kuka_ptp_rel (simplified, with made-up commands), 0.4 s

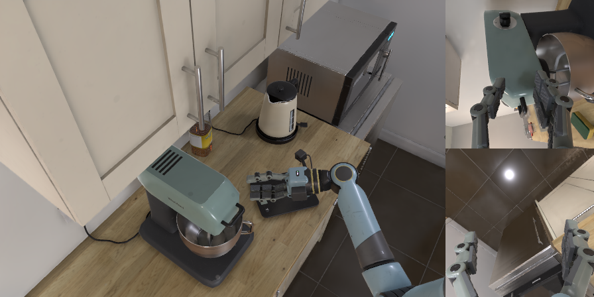R joints 30 0 86 0 -115 0, 516 -242 229, 0 0 -100, 0 100 0, 104. L joints 6 -1 95 105 77 -20, 466 447 272, 27 93 -23, -16 -19 -97, 42. Torso joints 663. Camera -71 633 1093, 63 -13 -76, -21 -98 -1

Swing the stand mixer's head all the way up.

R: PTP_REL {A1 0.04, A2 0.02, A3 -0.09, A4 0.02, A5 0.04, A6 0.01}
L: PTP_REL {A1 -13.29, A2 0.45, A3 18.43, A4 6.03, A5 1.34, A6 -9.25}
